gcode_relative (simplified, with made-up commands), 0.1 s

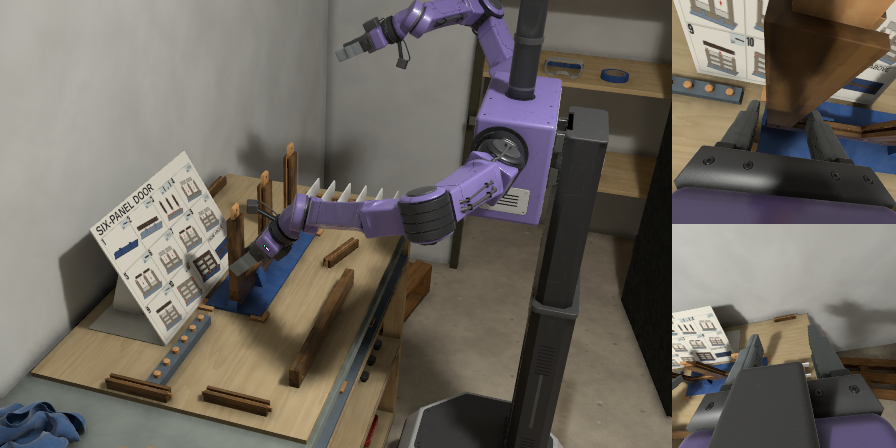R 514 -157 1330, 87 0 -49, 0 -100 0, 60. L 587 379 990, 70 0 -71, 0 -100 0, 60. Base. Camera -12 1736 1924, 24 -84 -49, -96 -29 3

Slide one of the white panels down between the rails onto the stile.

T2 G91 G1 X-14.2 Y-6.3 Z11.8 A0.5 B0.3 C-1.0 S60.4
